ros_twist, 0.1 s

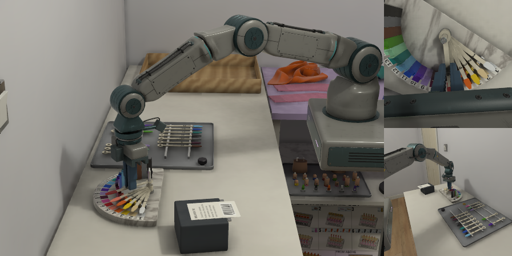R 668 333 59, 0 -1 -100, -60 80 -1, 7. Base. Camera 433 1792 806, 5 -93 -37, -100 -5 0

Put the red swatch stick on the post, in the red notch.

twist: {linear: {x: -0.001, y: 0.000, z: -0.026}, angular: {x: 0.00, y: 0.00, z: 0.00}}
gripper: {position: 0.000}
cmd_vel: {linear: {x: 0.000, y: 0.000}, angular: {z: 0.00}}
